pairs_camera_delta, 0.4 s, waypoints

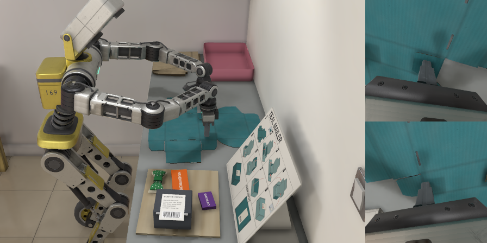R 103 51 1745, 0 85 53, -4 -53 85, 0. L 98 -37 1909, 1 93 37, -4 -37 93, 0. Base. Camera 1001, 0 -85 -53

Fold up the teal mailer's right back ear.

R: position x=+4 y=+49 z=-75 rotation rx=+0.1 ry=-0.1 rz=+0.2 grip=+1 | L: position x=-1 y=+6 z=+3 rotation rx=+0.0 ry=-0.2 rz=+0.3 | base forward=+0 left=+0 turn_left=+0.0
